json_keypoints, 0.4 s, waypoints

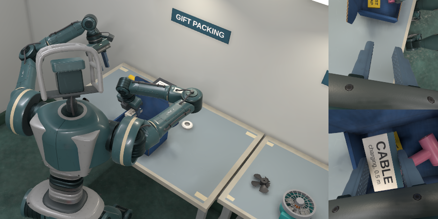R 409 -105 137, 35 -11 -93, -32 -95 -1, 44. L 440 59 325, -12 -35 -93, -94 34 0, 30. Base. Camera -875 -527 1312, 74 16 -65, 28 -96 9
{"right": {"points": [366.1, -91.4, 248.1, 418.8, -74.9, 136.9, 398.2, -135.3, 136.5]}, "left": {"points": [454.7, 100.6, 436.5, 416.5, 67.2, 324.9, 463.6, 50.4, 325.0]}, "base": [0.0, 0.0, 0.000]}

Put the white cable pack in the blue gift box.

{"right": {"points": [382.7, -91.5, 207.3, 435.0, -77.1, 96.0, 414.9, -134.2, 95.7]}, "left": {"points": [454.8, 100.7, 436.6, 416.5, 67.3, 325.0, 463.6, 50.4, 325.1]}, "base": [-0.2, -0.1, 0.000]}
